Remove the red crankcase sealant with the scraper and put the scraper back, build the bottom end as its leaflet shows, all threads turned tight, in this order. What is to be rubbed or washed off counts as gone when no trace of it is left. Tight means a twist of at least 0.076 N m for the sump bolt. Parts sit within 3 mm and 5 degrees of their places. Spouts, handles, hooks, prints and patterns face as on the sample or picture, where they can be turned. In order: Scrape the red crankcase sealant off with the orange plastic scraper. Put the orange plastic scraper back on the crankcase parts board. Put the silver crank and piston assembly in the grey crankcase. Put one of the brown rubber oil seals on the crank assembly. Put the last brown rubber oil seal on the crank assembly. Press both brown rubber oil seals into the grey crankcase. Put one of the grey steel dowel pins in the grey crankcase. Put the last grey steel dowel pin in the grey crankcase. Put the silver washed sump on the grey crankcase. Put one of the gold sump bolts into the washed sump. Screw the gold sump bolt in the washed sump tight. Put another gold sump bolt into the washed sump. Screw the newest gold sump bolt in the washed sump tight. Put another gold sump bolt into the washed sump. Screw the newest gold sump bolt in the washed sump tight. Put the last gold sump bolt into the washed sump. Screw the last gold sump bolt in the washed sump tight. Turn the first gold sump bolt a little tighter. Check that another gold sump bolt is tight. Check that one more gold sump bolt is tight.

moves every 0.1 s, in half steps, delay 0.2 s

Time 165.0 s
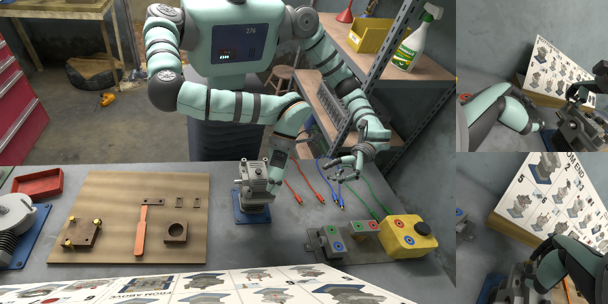C547 R535631341500600500456501410003t515527590i515550592m505536559e471580372 L576632359404526490490500600012t513478604i513444605m505463562e619624460

R496496503500500500500t500498500
Ri500501500
R499496502500496500500i500502500m500500502
R499498502500466500500t500500501m500500503
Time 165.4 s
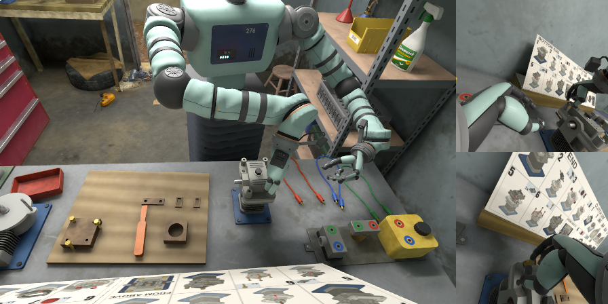C547 R534631341500600500453500412007t515525590i515553592m505537559e471579372 L576632359404526490490500600012t513478604i513444605m505463562e619624460

R497498501500432500500
R496498500501406498500e420532492
R496498500501390498500
R497496501501384498500
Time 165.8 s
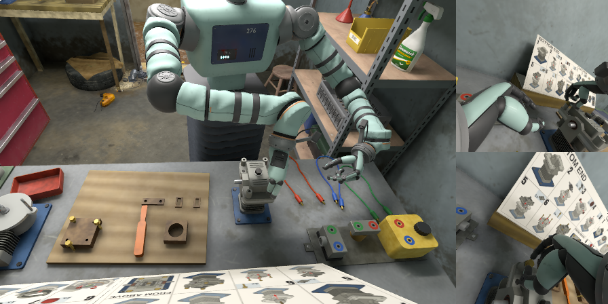C547 R535631341500600501497501400008t515525591i515555592m505536562e460584370 L576632359404526490490500600012t513478604i513444605m505463562e619624460

R500496500501382498500t499499500
R500496500499382497500
R500498500499384497500
R500498500501384498500
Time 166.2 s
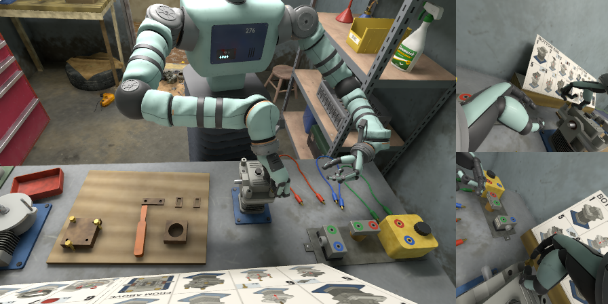C547 R535631341499600500575501434008t514525591i515555592m505536562e445589371 L576632359404526490490500600012t513478604i513444605m505463562e619624460

R500496500501386498500t501503500i500497500
R502496501501398498500t500505500i500495500
R503496504501420498500i500495500
R501496503499484497500i500494500
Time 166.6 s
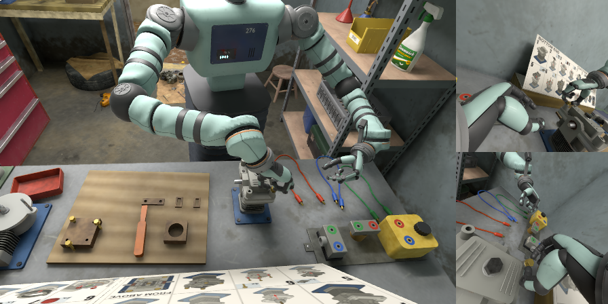C547 R535631341499600500600501503007t515525591i515554592m505536562e449591371 L576632359404526490490500600012t513478604i513444605m505463562e619624460

R499498502500552500500t500497500i500494500
R494498503499592502500i500499499
R494498503499610502500t501502498i501496497
R495498502500616500500t501507497i502492495m500500497
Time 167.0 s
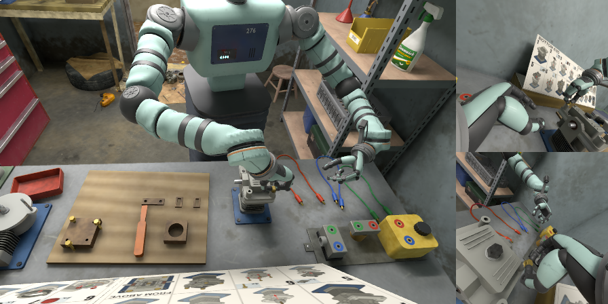C547 R535631341499600500599501488005t514526591i515549593m505536562e445590371 L576632359404526490490500600012t513478604i513444605m505463562e619624460

R496498503498616499500t501510495i502490494e516486495
R496498503498618499500
R496496503498618499500t502509496i502489494m500500497
R495496504497618501500
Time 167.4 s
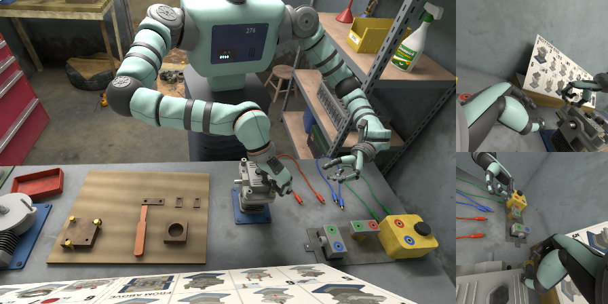C547 R535631341499600501563502423002t514528589i515549592m505537559e448585370 L576632359404526490490500600012t513478604i513444605m505463562e619624460

R497496505497616501500t501506497i501492496
R498496503497602501500t500502499i498497498m500500501
R498496503499578502500t500499500i498501500m500500502
R498496503499514502500t500498500i499502500
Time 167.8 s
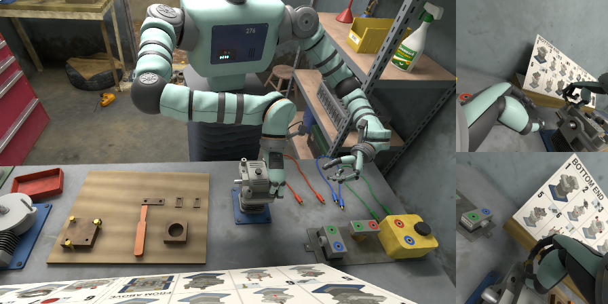C547 R535631341501600501481501402002t515528589i517548592m505537557e466580371 L576632359404526490490500600012t513478604i513444605m505463562e619624460

R496496503499448502500t500497500i499503500
R495496502500410500500t500497500
R497496501500392500500t500499500i500502499e413528495
R498498499498384499500
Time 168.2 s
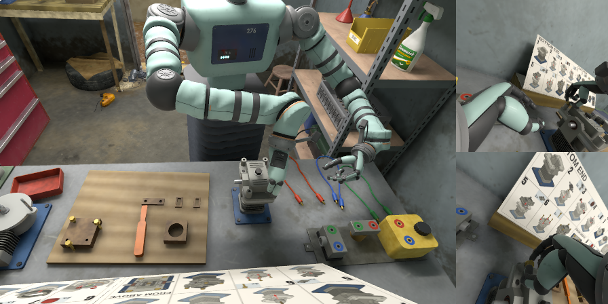C547 R535631341500600501487501401005t514526589i515551592m505537559e460583370 L576632359404526491490500600012t513478604i513444605m505463562e619624460

R500498500501382498500i500501500
R500496500501380498500i499502500m500500501
R501496498499382497500t500499501m500500502
R501496498501384498500m500500503
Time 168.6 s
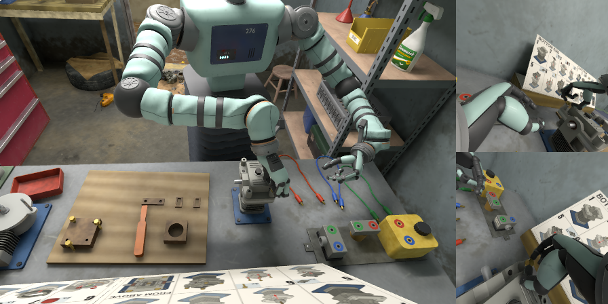C547 R535631341499600501567502426007t514526589i515553591m505537559e444587371 L576632359404526490490500600012t513478604i513444605m505463562e619624460

R500496500501386498500t500502501i500497500
R502496501502396497500t500504500i500495500m500500502
R503496504499420497500
R501496503498486499500t500503500i500495500
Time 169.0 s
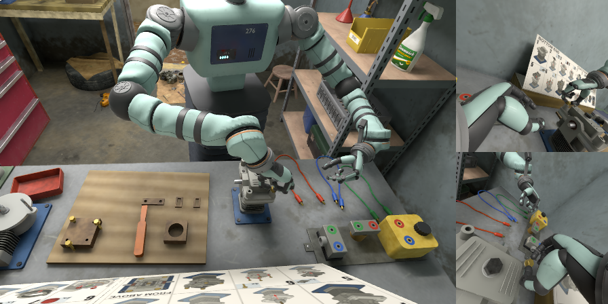C547 R535631341499600500599501512005t514527590i515552592m505536562e449591371 L576632359404526490490500600012t513478604i513444605m505463562e619624460

R496496503500552500500t500497500i500495500
R494496503500592500500i501495500
R495498504500610500500t501500499i501498499
R496498503500616500500t501506498i501494496m500500498
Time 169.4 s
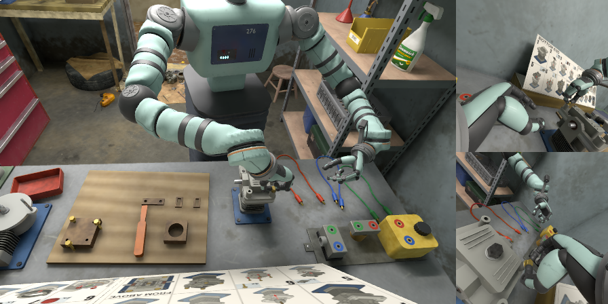C547 R535631341499600500599501488004t514526590i515549593m505536562e445589371 L576632359404526490490500600012t513478604i513444605m505463562e619624460

R496498503500616500500t501510496i502491494m500500497
R495498502498618499500i502490494e544488495
R496498503497618501500t501509496i502489494m500500497
R496496503497618501500m500500497
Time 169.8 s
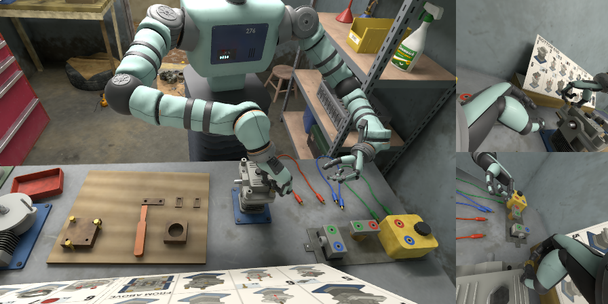C547 R535631341499600502563502423003t515528590i516549592m505536560e448583370 L576632359404526490490500600012t513478604i513444605m505463562e619624460

R497496505497616501500t500507497i500491495m500500498
R498496503497604501500t500502499i500497499m500500501
R498496503499584502500t499499500i501500500m500500502
R498496503499550502500t500498500i501502500
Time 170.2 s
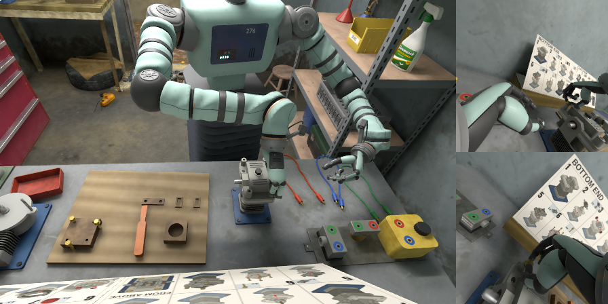C547 R535631341501600501481501402002t515528590i516549592m505536557e466578370 L576632359404526490490500600012t513478604i513444605m505463562e619624460

R496496503t500498500i501502500
Rt500497500i500503500
Rt500499500
R497496501500494500500i499503499m500500501
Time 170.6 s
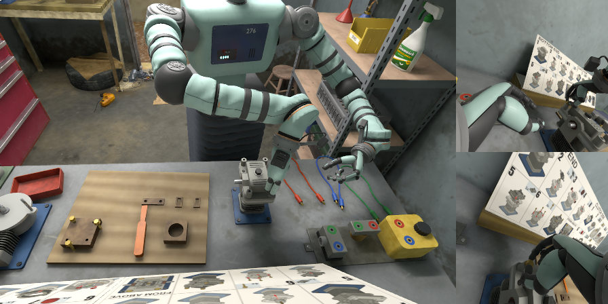C547 R535631341500600500452500412006t515526590i517552593m505536559e472576372 L576632359404526490490500600012t513478604i513444605m505463562e619624460

R499498502500466500500m500500502
R497498501500432500500i499501499m500500502
R496498500500406500500t500499501i499500500m500500502
R496498500501390498500i499500500
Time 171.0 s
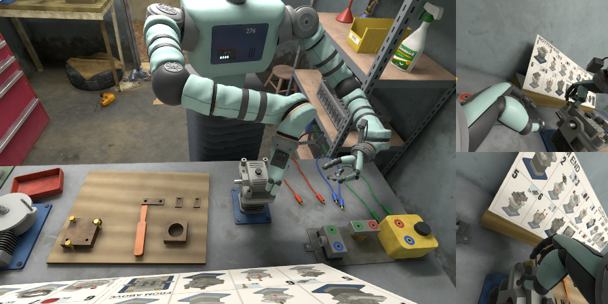C547 R535631341500600501469500405007t515525590i516554592m505536561e465579370 L577632359404526490490500600012t513478604i513444605m505463562e619624460

R497496501501382498500e410524500
R499496502499382497500
R500498500499382497500
R500498500501382498500
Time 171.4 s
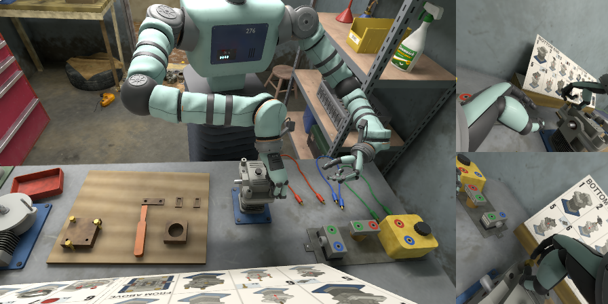C547 R535631341499600501550501413008t515524591i515554592m505536562e447585370 L576632359404526490490500600012t513478604i513444605m505463562e619624460

R500498500501384498500t499500500
R503496499501386498500t499503500i500497500
R502496501502398497500t499505500i500495500
R503496504500422496500t500504500
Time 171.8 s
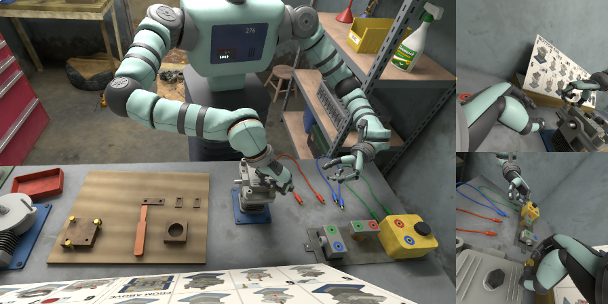C547 R535631341498600500599502483008t515525591i515554592m505536562e446588371 L576632359404526490490500600012t513478604i513444605m505463562e619624460

R500496504498484499500i500495500
R496496503499550502500t500499499i500498499
R495496502499592502500t501503497i501496497m500500499
R495496502500610500500t502507496i502492495m500500497
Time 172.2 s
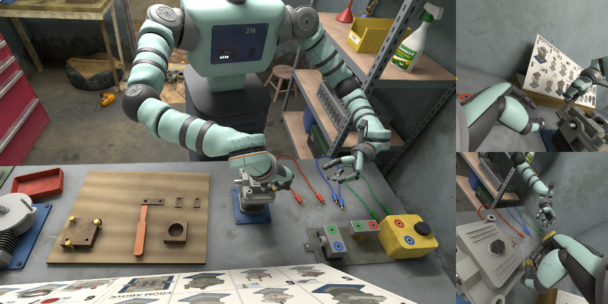C547 R535631341499600500600501508003t514527591i515550592m505536562e448589371 L576632359404526491490500600012t513478604i513444605m505463562e619624460

R495498504499616497500t502508496i502491495
R497496505498618499500t501508497i502490495m500500497
R497496505498618499500m500500497
R500496504498618499500
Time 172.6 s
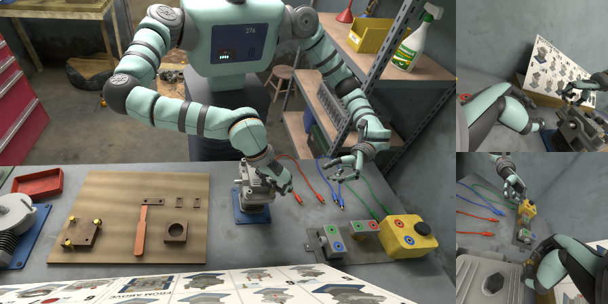C547 R535631341499600501579501438002t515529589i516550592m505536559e445582370 L576632359404526490490500600012t513478604i513444605m505463562e619624460

R500496504498618499500i501489494m500500497
R500496504497616501500t501506498i501492496
R500496504498602503500t500502499i500497499m500500501
R501496503499578502500t500499500i501501500
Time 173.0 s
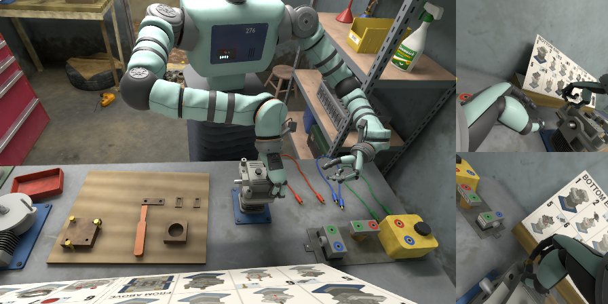C547 R534631341501600501491501400002t515529590i516549592m505536556e461578370 L576632359404526490490500600012t513478604i513444605m505463562e619624460

R499496502499514502500i500502500
R497496501499448502500t500498500i500503500
R496498500500410500500t500497500i500503500
R496498500500392500500i500503500
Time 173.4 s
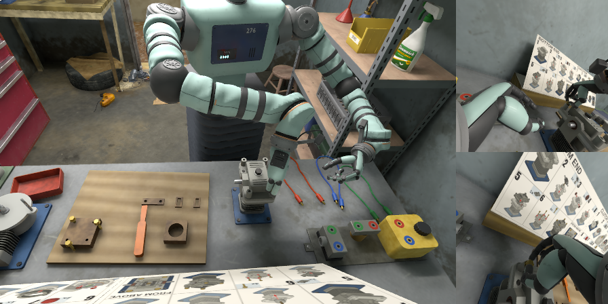C547 R535631341500600501478500402004t515527590i517551592m505536557e465577370 L577632359404526490490500600012t513478604i513444605m505463562e619624460

R497496501500384500500i499502499m500500502
R500496500499382497500m500500504
R500496500501382498500i498500500
R500496500501382498500m500500503
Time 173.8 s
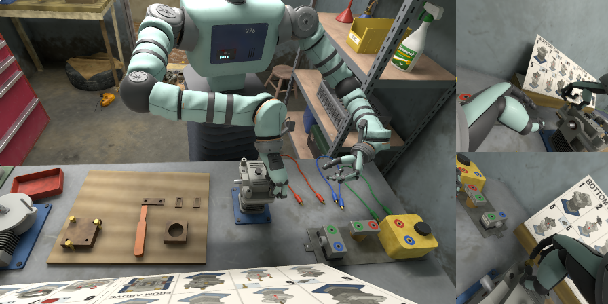C547 R535631341499600500559501419008t514525590i516554591m505536559e447583370 L576632359404526490490500600012t513478604i513444605m505463562e619624460

R501496498501382498500
R501496498499386497500t500502501i500497500
R502496501500396496500t500504501i501495500
R501496503501420498500i501495500
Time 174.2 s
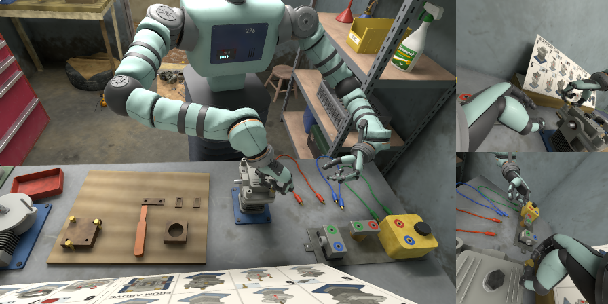C547 R535631341498600500599502483008t514525590i515554592m505536562e446588371 L576632359404526490490500600012t513478604i513444605m505463562e619624460

R500498504500486500500t500503500i501495500
R498498503500552500500t500499500i500500499
R494498503500592500500t500501498i500497498
R494498503500610500500t501505496i501494496m500500498
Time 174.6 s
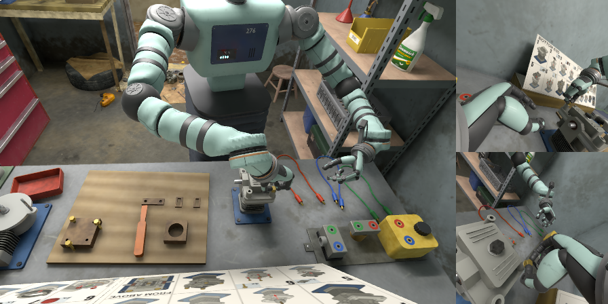C547 R535631341499600500599501515002t514528591i516549592m505536562e448588371 L576632359404526491490500600012t513478604i513444605m505463562e619624460

R496496503498614499500t502508495i502490495m500500497
R498496503498616499500t501507497
R498496503498618499500t501508497i502489494m500500497
R498496503498618499500m500500497
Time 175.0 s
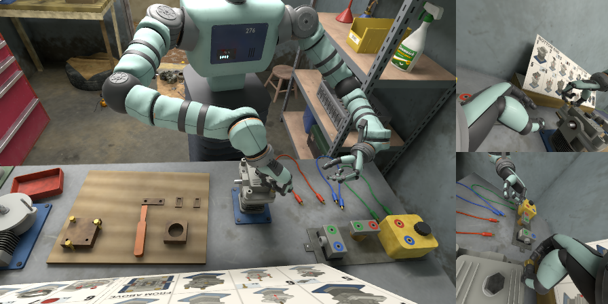C547 R535631341499600501579501438002t515528589i516550592m505536560e445581370 L576632359404526490490500600012t513478604i513444605m505463562e619624460

R500496504499618502500
R500496504499616502500t500506498i500492496
R500496504499602502500t500502499i500497499m500500501
R500496504498584503500t500499500i500501500
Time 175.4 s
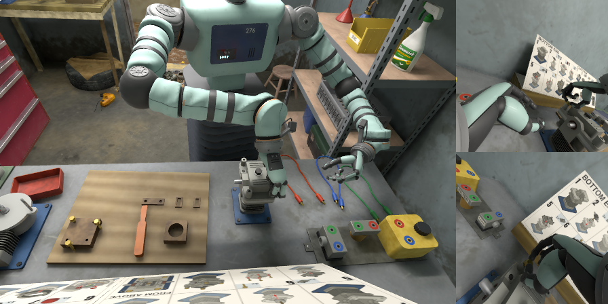C547 R534631341501600501501501400002t515528590i517549592m505536557e462577370 L576632359404526490490500600012t513478604i513444605m505463562e619624460

R498496503498550503500i500502500
Rt500498500i500503500
Rt500497500i500503500
R497496501
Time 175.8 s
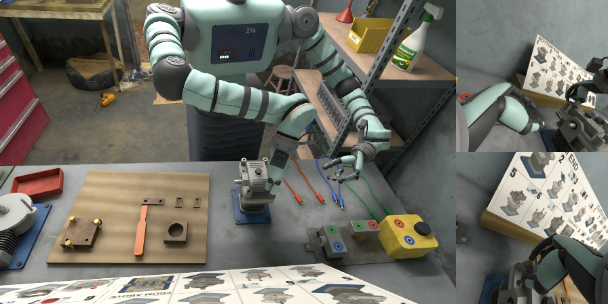C547 R535631342500600500452500412004t514527590i516551592m505536558e472573372 L576632359404526490490500600012t513478604i513444605m505463562e619624460

R497496501500494500500i499502500m500500502
R497496501500466500500m500500503
R497498501500432500500t500500501m500500503
R497498501501406498500i499501500m500500503
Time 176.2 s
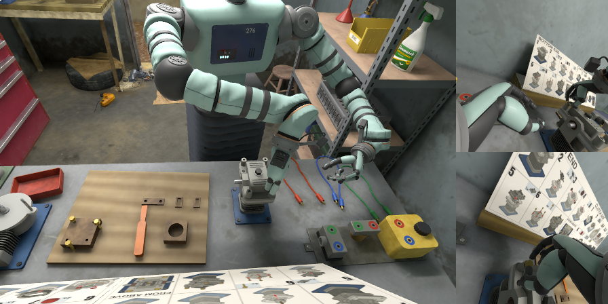C547 R535631341500600500463500407008t514525590i516554592m505536560e470574371 L576632359404526490490500600012t513478604i513444605m505463562e619624460

R496498500501392498500
R497498501501384498500e411526499
R499496502500382500500
R500496500501382498500
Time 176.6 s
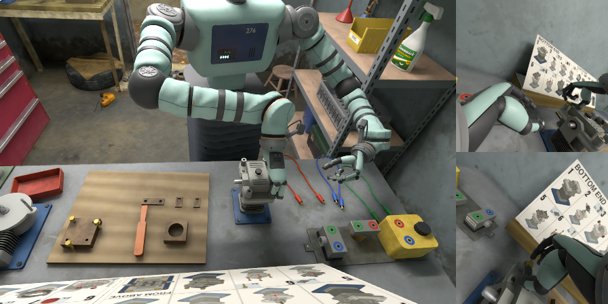C547 R535631341499600501539501408008t514525590i515555592m505536562e451581369 L576632359404526490490500600012t513478604i513444605m505463562e619624460

R500496500501384498500
R501496498499384497500
R501496498502386497500
R502496501502398497500
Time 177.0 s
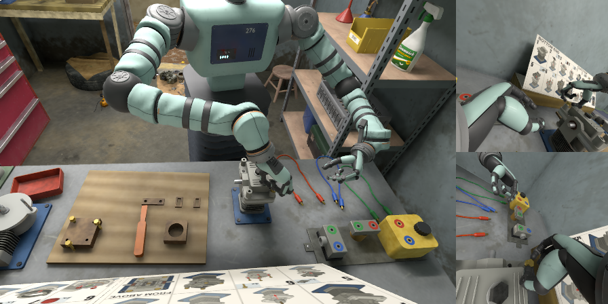C547 R535631341498600500592502461008t514525590i515555592m505536562e444584370 L576632359404526490490500600012t513478604i513444605m505463562e619624460

R503498504499416497500t500502500i500497499
R502498505498450499500t500505500i500494500
hold
R498496503500498500500t500503500i500495500
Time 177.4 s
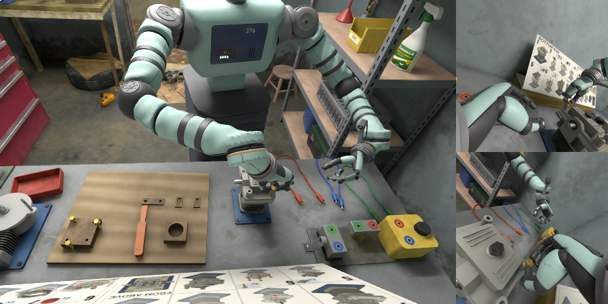C547 R536631341500600500595500531005t514526590i515552592m505536562e453589371 L576632359404526490490500600012t513478604i513444605m505463562e619624460

Rt501497500i501494500
Rt501501498i501496497
Rt502510494i503488492m500500498
Rt502519488i504483486m500500497
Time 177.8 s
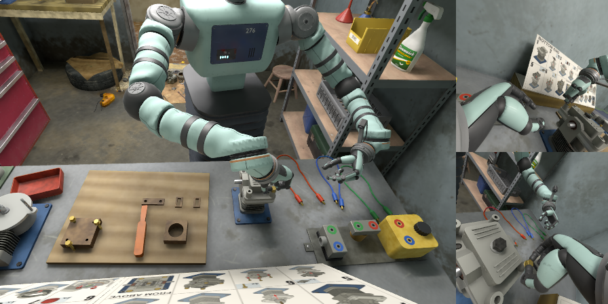C547 R536631341500600500595500532003t515526591i515548593m505536562e453589371 L576632359404526490490500600012t513478604i513444605m505463562e619624460

Rt503521487i505482486
Rt503522487i505480485m500500497
Rm500500497
hold
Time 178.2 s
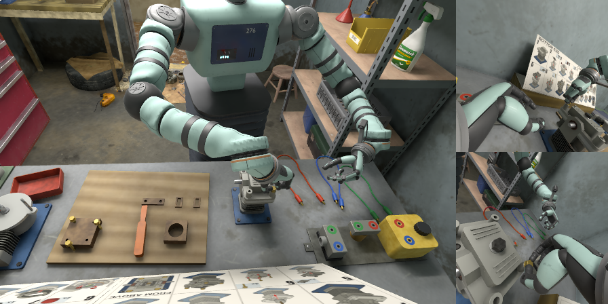C547 R536631341500600500595500532002t515528590i515548592m505536559e453589371 L576632359404526490490500600012t513478604i513444605m505463562e619624460

R496498503500502500500m500500497
R496498503500508500500
R497498501500518500500
R497498501500542500500t503521486i505479484m500500498
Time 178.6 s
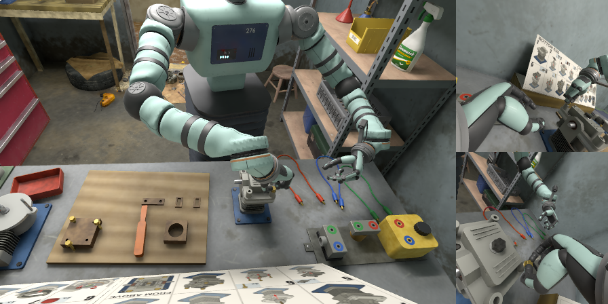C547 R536631341500600500595500531002t515528591i515548592m505536556e453588371 L576632359404526490490500600012t513478604i513444605m505463562e619624460

R495498502500564500500
R495498502500574500500
R495498502500574500500m500501499
R495498504501574498500
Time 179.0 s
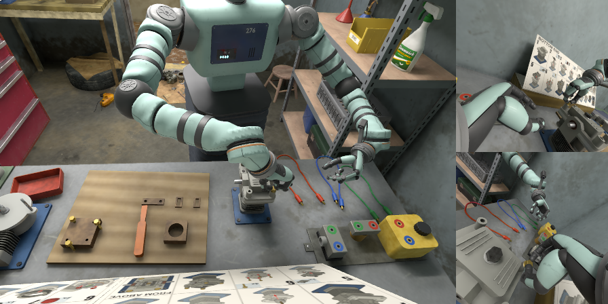C547 R535631341499600500600501495002t515528591i515548592m505536554e445585370 L576632359404526490490500600012t513478604i513444605m505463562e619624460

R495498504499576497500
R495498504500576500500
R495498504500576500500
R497498505500576500500
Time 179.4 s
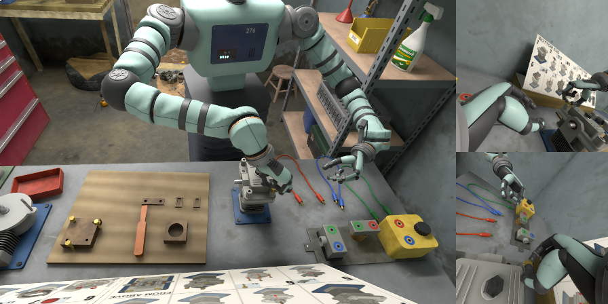C547 R535631341500600500581500442002t516528591i515548592m505537553e444580370 L576632359404526490490500600012t513478604i513444605m505463562e619624460

R497498505500574500500
R497498505498564499500
R498498503498554499500
R498498503500548500500
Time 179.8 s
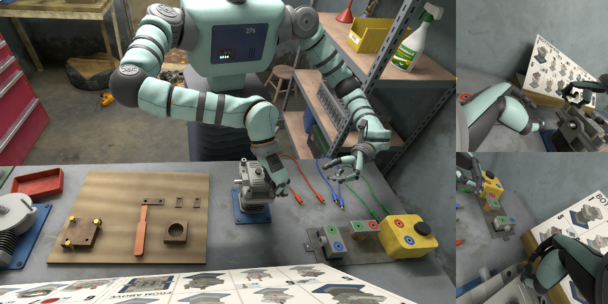C547 R535631341500600500533500406002t516528591i515548593m505537553e452577369 L576632359404526491490500600012t513478604i513444605m505463562e619624460

R498498503502542501500
R500498504500536500500
R500498504499528502500
R498498503499516502500
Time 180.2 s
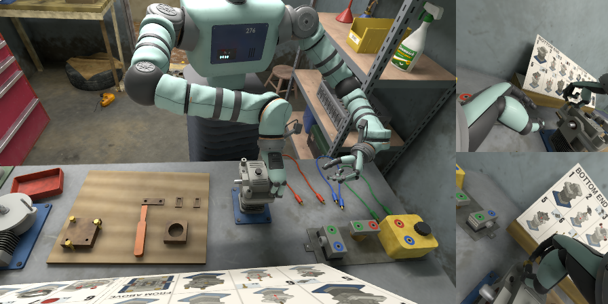C547 R534631341501600500505500400002t515528591i515548593m505537553e459575369 L576632359404526490490500600012t513478604i513444605m505463562e619624460

R498498503500506500500
hold
hold
Rt501512494i502488493
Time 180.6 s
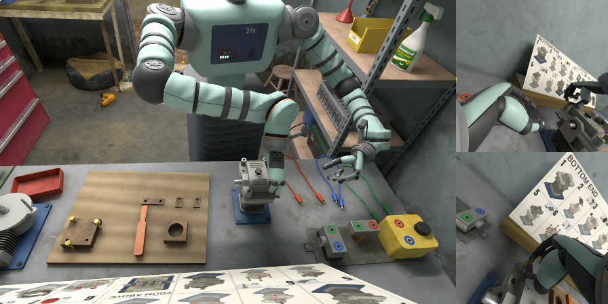C547 R535631341500600500494500400002t515528591i515548593m505537553e461575370 L576632359404526490490500600012t513478604i513444605m505463562e619624460

Rt499500500i500499500
Rt500499500i500501500
Rt500498500i499502500
Rt500497500i499502500
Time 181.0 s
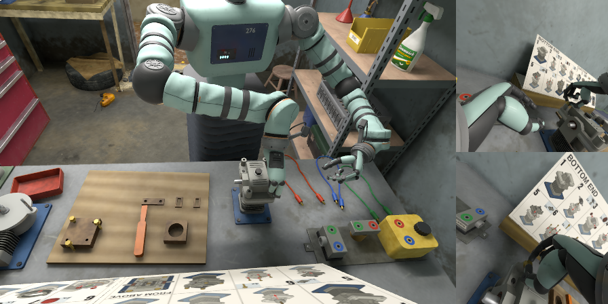C547 R535631341500600500494500400003t514527591i516549593m505537553e461575370 L576632359404526490490500600012t513478604i513444605m505463562e619624460

Rt500496500i499503500
Rt500495500i499507499m500499503
Rt500498500i499505499m500499506
Ri500503499m500499506
